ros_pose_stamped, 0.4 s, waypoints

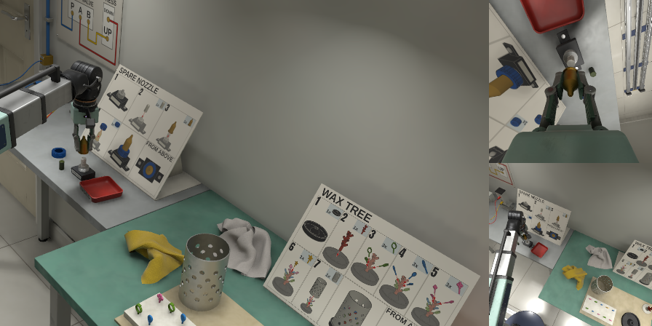R 656 247 98, 0 0 -100, -94 35 0, 24. Camera -167 -1031 922, 69 55 -47, 68 -71 17
pose: {position: {x: 0.6559, y: 0.2466, z: 0.0983}, orientation: {x: -0.571, y: 0.821, z: 0.000, w: 0.002}}
gripper: {position: 0.0235}

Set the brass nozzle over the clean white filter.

pose: {position: {x: 0.6499, y: 0.2326, z: 0.0943}, orientation: {x: -0.570, y: 0.822, z: 0.000, w: 0.001}}
gripper: {position: 0.0121}
